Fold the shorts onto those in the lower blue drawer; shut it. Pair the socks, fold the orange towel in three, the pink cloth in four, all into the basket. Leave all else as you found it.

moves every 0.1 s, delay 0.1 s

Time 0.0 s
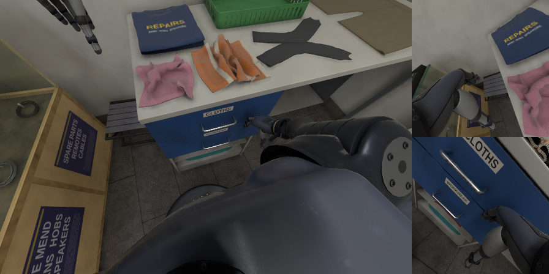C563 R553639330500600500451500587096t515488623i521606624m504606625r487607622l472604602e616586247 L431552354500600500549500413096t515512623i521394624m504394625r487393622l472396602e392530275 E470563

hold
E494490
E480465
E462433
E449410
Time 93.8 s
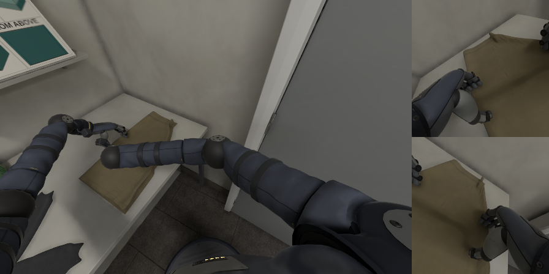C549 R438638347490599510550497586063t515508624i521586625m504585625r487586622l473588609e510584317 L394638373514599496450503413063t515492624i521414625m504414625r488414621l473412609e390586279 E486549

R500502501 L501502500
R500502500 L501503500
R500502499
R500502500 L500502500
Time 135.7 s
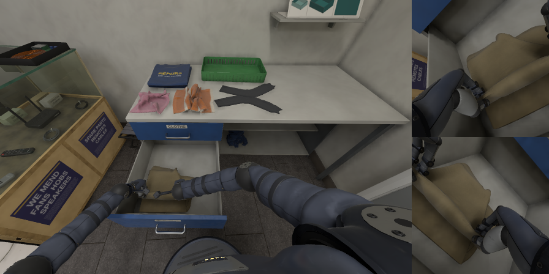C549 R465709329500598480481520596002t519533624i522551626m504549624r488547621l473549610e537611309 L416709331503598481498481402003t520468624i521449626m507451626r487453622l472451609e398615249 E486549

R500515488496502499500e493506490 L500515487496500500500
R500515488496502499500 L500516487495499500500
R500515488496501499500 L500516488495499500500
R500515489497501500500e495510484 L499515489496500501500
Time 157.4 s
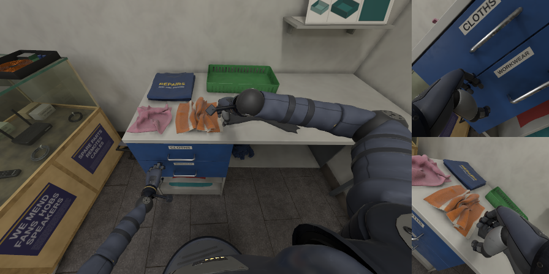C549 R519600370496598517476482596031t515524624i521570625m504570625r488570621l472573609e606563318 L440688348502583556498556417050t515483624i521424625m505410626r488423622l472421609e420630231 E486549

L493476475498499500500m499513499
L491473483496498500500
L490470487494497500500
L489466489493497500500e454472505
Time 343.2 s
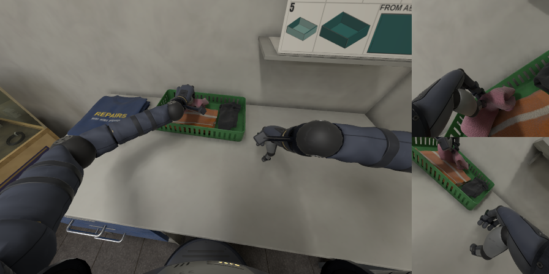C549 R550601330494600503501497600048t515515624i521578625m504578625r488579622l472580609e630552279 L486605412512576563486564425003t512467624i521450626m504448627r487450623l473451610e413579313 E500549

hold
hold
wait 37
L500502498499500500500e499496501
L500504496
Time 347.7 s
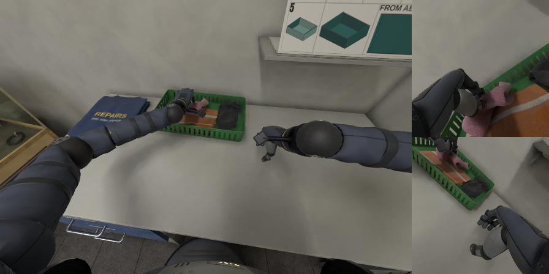C549 R550601330494600503501497600048t515515624i521578625m504578625r488579622l472580609e630552279 L485609409511579560485561422003t512467624i521450626m504448627r487450623l473451610e411579312 E500549

L499509492496500501500
L499508492496500500500
L498509492495500500500
L498509493495500501500
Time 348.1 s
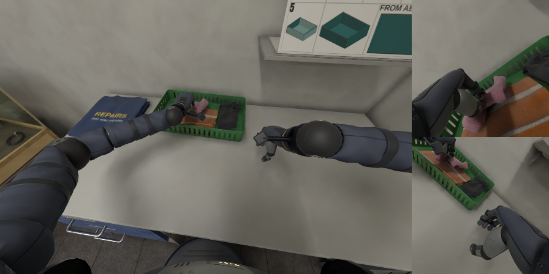C549 R550601330494600503501497600048t515515624i521578625m504578625r488579622l472580609e630552279 L484613406511583555484556419003t512467624i521450625m504449627r487450623l473451610e410579311 E500549

L499509493495500501500
L499509493495500501500
L499508493494500501500
L499507494494500501500
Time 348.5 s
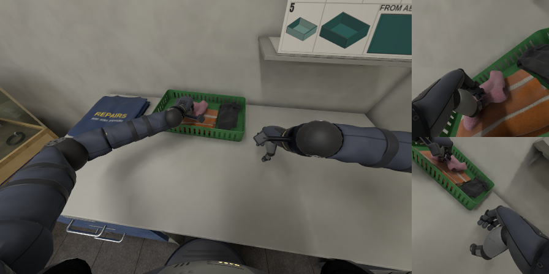C549 R550601330494600503501497600048t515515624i521578625m504578625r488579622l472580609e630552279 L483617403509587549483549415003t512468624i521450625m504449627r487450623l473451610e409579311 E500549

L499506496495500501500
L499505497497499501500
hold
L500501499499500500500
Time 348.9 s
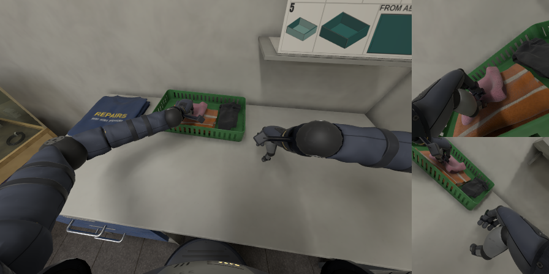C549 R550601330494600503501497600048t515515624i521578625m504578625r488579622l472580609e630552279 L483620401508590543483544412003t512468624i521451625m504449627r487451623l473451610e409578311 E500549

hold
hold
Lt508461482i497523488r500502499
Lt506471489i499513494m500506495r500496500l499495500
Lt504493498i500494500m500489500r500490500l498483501
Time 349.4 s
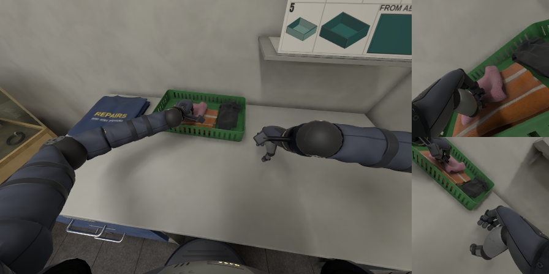C549 R550601330494600503501497600048t515515624i521578625m504578625r488579622l472580609e630552279 L483620400508590543483543412003t512468624i522451625m504449627r487450622l473451610e409578312 E500549

Lt503509501i498480501m500484499r500480500l499477500
Lt503511501i496478500m501487499r501484500
Lt502513500i496482498m501488498r501491499l501492499
Lt500505500i499493499m500494499r500495499l501496499
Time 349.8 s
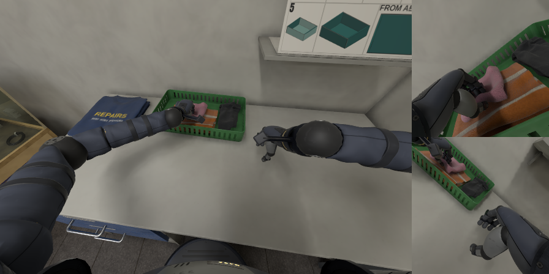C549 R550601330494600503501497600048t515515624i521578625m504578625r488579622l472580609e630552279 L483620400508590543483543411033t515477625i521429625m504431625r488431622l472428610e409578312 E500549

Lt500501500i500499500
Li501502501
hold
Lt500499500i500501500
hold
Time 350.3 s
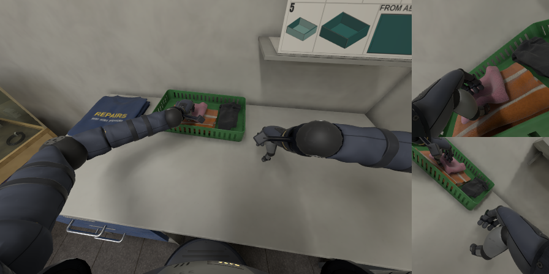C549 R550601330494600503501497600048t515515624i521578625m504578625r488579622l472580609e630552279 L483620400508590543483543411035t515478625i521429625m504428625r487428622l472426609e409578312 E500549

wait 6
L499498496499500500500
L499496492497500500500e495491501
L498492489495501501500e494487502
L498488488493501501500
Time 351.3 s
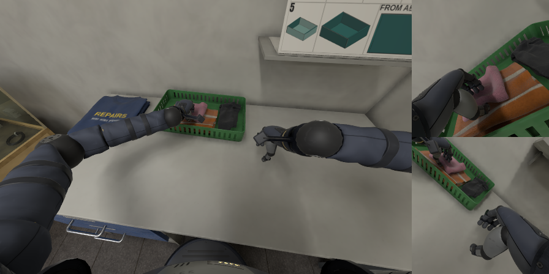C549 R550601330494600503501497600048t515515624i521578625m504578625r488579622l472580609e630552279 L482618397508592539482540410035t515478625i521429625m504428625r487428622l472426609e407575312 E500549

L497483490492500501500
L495480492492500502500
L493480493492501502500
L492481495494501501500
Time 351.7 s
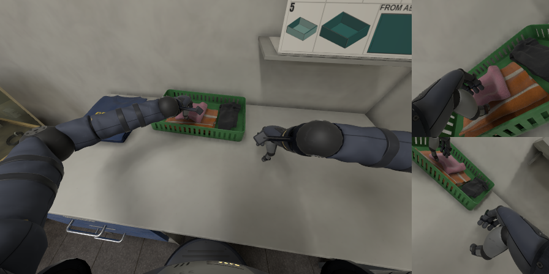C549 R550601330494600503501497600048t515515624i521578625m504578625r488579622l472580609e630552279 L480610393505596528481528406035t515478625i521429625m504428625r487428622l472426609e404568312 E500549

L489481497495501501500
L486482498496502501500
L484484499497502500500
L483485499497502500500e489486495
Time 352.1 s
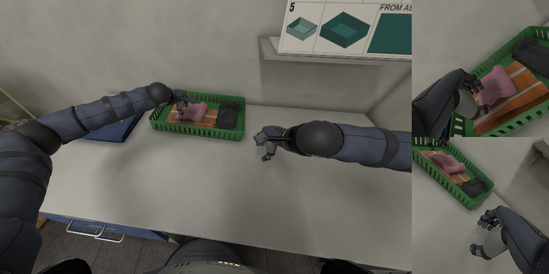C549 R550601330494600503501497600048t515515624i521578625m504578625r488579622l472580609e630552279 L475602392505598522479522405035t515478625i521429625m504428625r487428622l472426609e400562311 E500549

L482487500497502501500
L481487500498501501500
L481489499498501501500
L480490499497502501500
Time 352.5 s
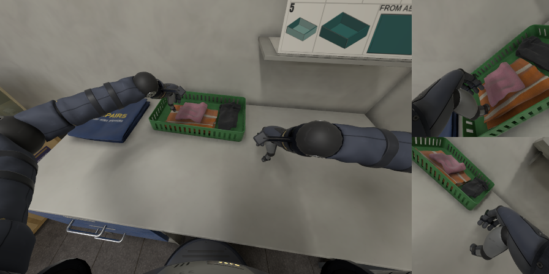C549 R550601330494600503501497600048t515515624i521578625m504578625r488579622l472580609e630552279 L466597391504598518476518405035t515478625i521429625m504428625r487428622l472426609e395558308 E500549

L479491499497502500500
L479491499497502500500
L479492499498503501500
L479494499498503501500
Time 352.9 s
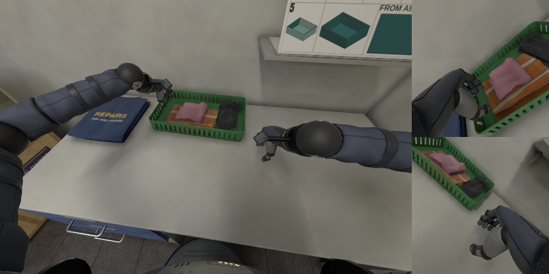C549 R550601330494600503501497600048t515515624i521578625m504578625r488579622l472580609e630552279 L457593391504599514472514405035t515478625i521429625m504428625r487428622l472426609e391556305 E500549

L480496499498502501500
L482496499498502500500
L485497499498502500500
L489498499
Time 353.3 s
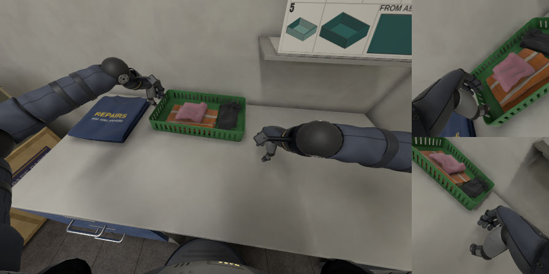C549 R550601330495600503501497600048t515515624i521578625m504578625r488579622l472580609e630552279 L449592390504599510469511406035t515478625i521429625m504428625r487428622l472426609e387555302 E500549

L494500499
Le498496498
L500500500
hold
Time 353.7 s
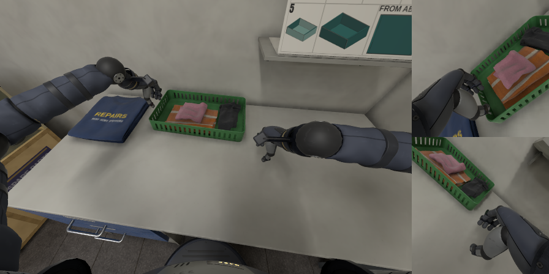C549 R550602330495600503501497600048t515515624i521578625m504578625r488579622l472580609e630552279 L447592390504599510469511406035t515478625i521429625m504428625r487428622l472426609e386554301 E500549

L501500500t500504500i500496500m500496500r500496500l500496500
L506500503t500509500i500491500m500491500r500491500l501493500
L512500505501499500500
L518500508503499500500m500496500l500495500
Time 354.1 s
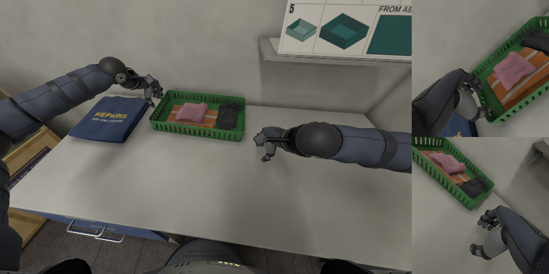C549 R550602330495600503501497600048t515515624i521578625m504578625r488579622l472580609e630552279 L450592392504599511469512405049t515485625i521421625m504421625r487420622l473420609e388554303 E500549

L524501510504499499500
L527501512504499499500
L528501513504499499500
L528501513504498499500
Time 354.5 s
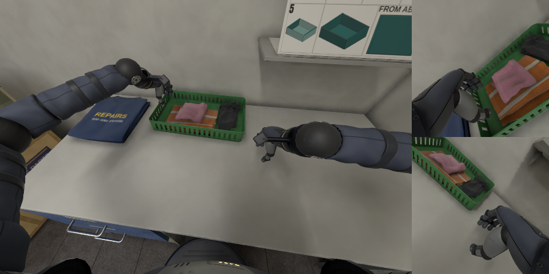C549 R550602330495600503501497600048t515515624i521578625m504578625r488579622l472580609e630552279 L463593398505598517471518406052t515487625i521420625m504420625r487419622l473417609e395556308 E500549

L529501513504498499500
L528502513505499499500e521501514
L528502513505499499500
L528501514505498498500
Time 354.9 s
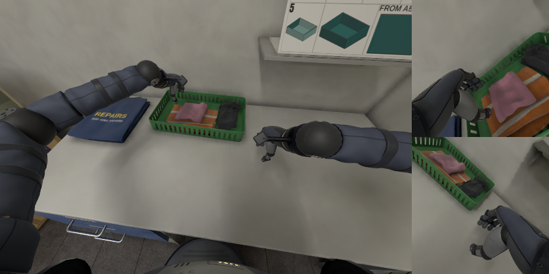C549 R550601330495600503501497600048t515515624i521578625m504578625r488579622l472580609e630552279 L476592404506597524474525407052t515487625i521420625m504420625r487419622l473417609e405556314 E500549

L528503514505498498500
L528504514505499499500
L528503514505499499500
L528503514505499499500
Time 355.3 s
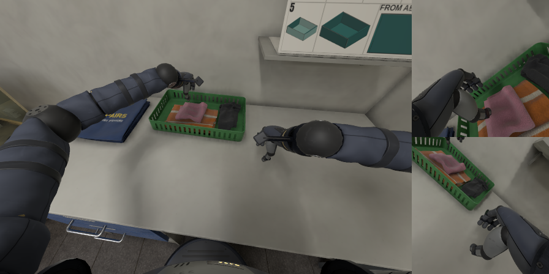C549 R550601330495600503501497600048t515515624i521578625m504578625r488579622l472580609e630552279 L487594410508595530476531408052t515487625i521420625m504420625r487419622l473417609e416559319 E500549

L528504514506499499500
L527506514506499499500e527505507
L526508514506499498500e527506506
L526511514507500498500e527510504
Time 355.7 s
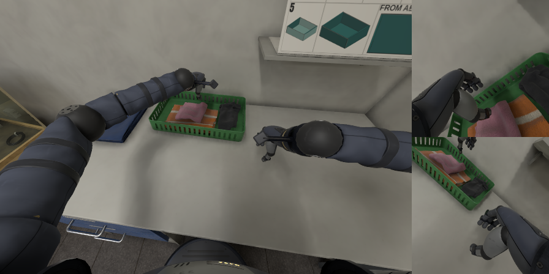C549 R550601330495600503501497600048t515515624i521578625m504578625r488579622l472580609e630552279 L501597417510591539478540411052t515487625i521420625m504420625r487419622l473417609e428562322 E500549

L525514513506500499500
L522518512505499499500
L518521510504499499500
L511525507
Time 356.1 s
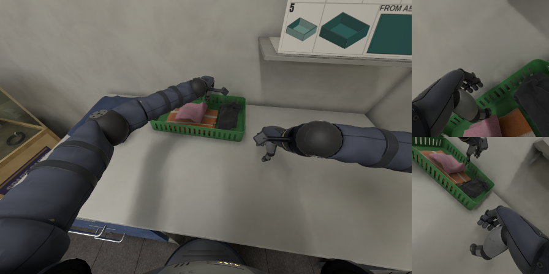C549 R550601330495600503501497600048t515515624i521578625m504578625r488579622l472580609e630552279 L509605422510589545480546414052t515487625i521420625m504420625r487419622l473417609e441568323 E500549

L505525504
L502521502
L501515500
L500507500
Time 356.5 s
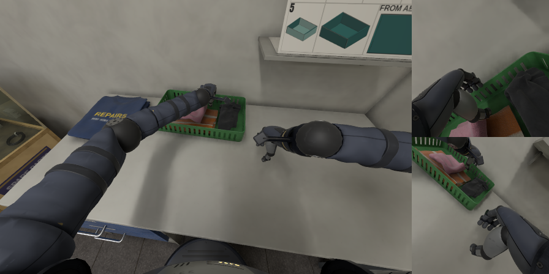C549 R550601330495600503501497600048t515515624i521578625m504578625r488579622l472580609e630552279 L511614423510589545480546414052t515487625i521420625m504420625r487419622l473417609e446573322 E500549

hold
L500500500
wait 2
L498500500
L496500500
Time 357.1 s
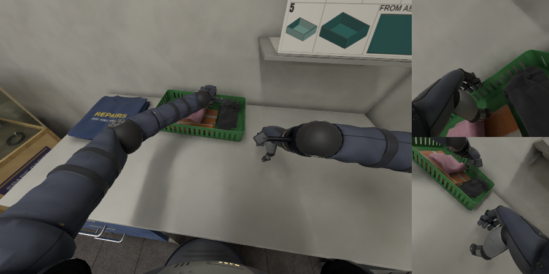C549 R550601330494600503501497600048t515515624i521578625m504578625r488579622l472580609e630552279 L511614423510589545480546414052t515487625i521420625m504420625r487419622l473417609e446573322 E500549

L494500500
L494500500
L493500500
L492499501
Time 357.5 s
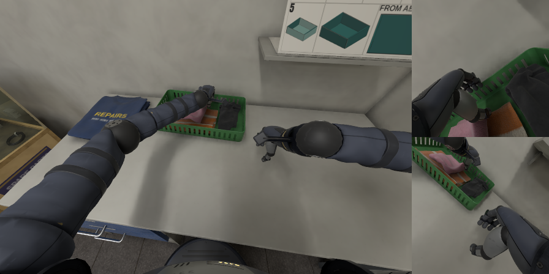C549 R550601330494600503501497600048t515515624i521578625m504578625r488579622l472580609e630552279 L507615423510589545480546414052t515487625i521420625m504420625r487419622l473417609e443573321 E500549

L492499501
L493500501e493497500
L492500500e492497501
L492499501501500500500
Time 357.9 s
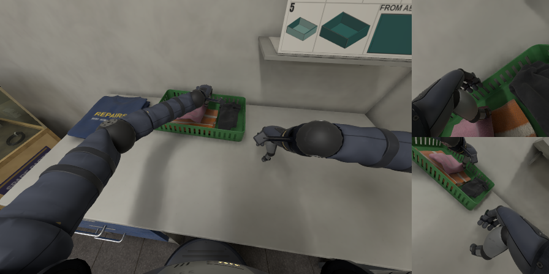C549 R550601330494600503501497600048t515515624i521578625m504578625r488579622l472580609e630552279 L505614424510589545480547414052t515487625i521420625m504420625r487419622l473417609e440572322 E500549

L492500501
L493500500
L492500500
L493500501
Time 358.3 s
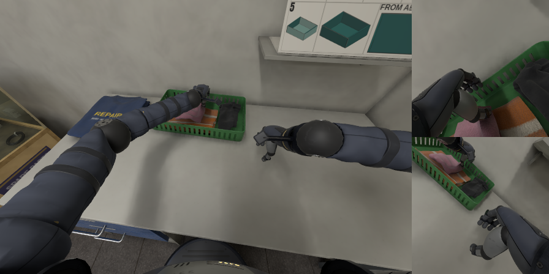C549 R550601330494600503501497600048t515515624i521578625m504578625r488579622l472580609e630552279 L501614424510588546480547414052t515487625i521420625m504420625r487419622l473417609e437572321 E500549

L495500500
L496500500
hold
hold
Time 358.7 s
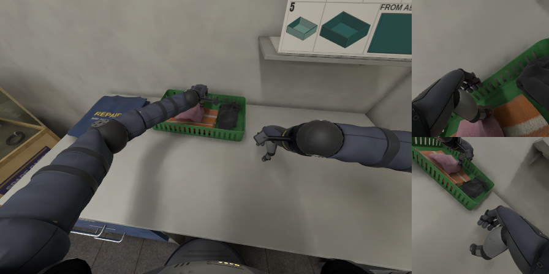C549 R550601330494600503501497600048t515515624i521578625m504578625r488579622l472580609e630552279 L499614424510588546480547414052t516487625i521420625m504420625r487419622l473417609e436572321 E500549

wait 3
L505499499
L510497498
L513492498499500499500
L513487498
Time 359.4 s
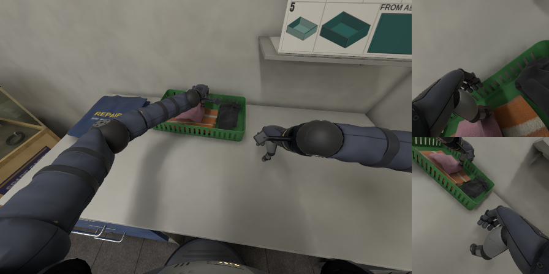C549 R550601330495600503501497600048t515515624i521578625m504578625r488579622l472580609e630552279 L503612423511588545480547414052t516487625i521420625m504420625r487419622l473417609e438572322 E500549

L508480496498500500500
L503475494497500501500
L499474493496500501500e492479503
L496477490495501501500
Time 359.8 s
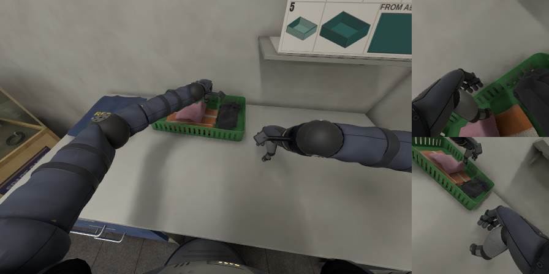C549 R550601330494600503501497600048t515515624i521578625m504578625r488579622l472580609e630552279 L505604421510590543480544412052t516487625i521420625m504420625r487419622l473417609e437565323 E500549

L489481488495501501500
L483486488495501501500
L479489488496501501500
L478491488496501501500
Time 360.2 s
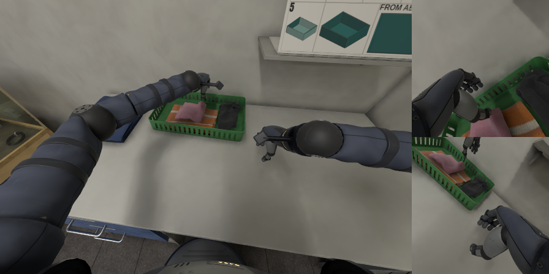C549 R550601330494600503501497600048t515515624i521578625m504578625r488579622l472580609e630552279 L500597416509593536478537410052t516487625i521420625m504420625r487419622l473417609e428561322 E500549

L478492488496501501500
L478493488497501501500
L477494488497501501500
L476495488496500501500
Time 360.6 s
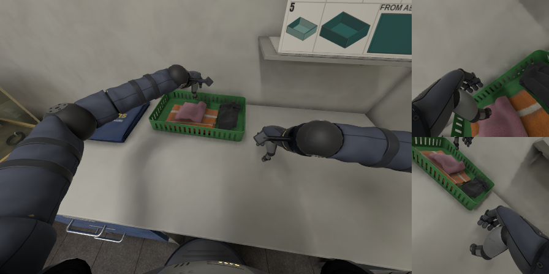C549 R550601330494600503501497600048t515515624i521578625m504578625r488579622l472580609e630552279 L490593411508595531476532409052t516487625i521420625m504420625r487419622l473417609e417559320 E500549

L477496488496500500500
L477496488497501501500e478492491
L477496488497501501500
L477496488496501501500
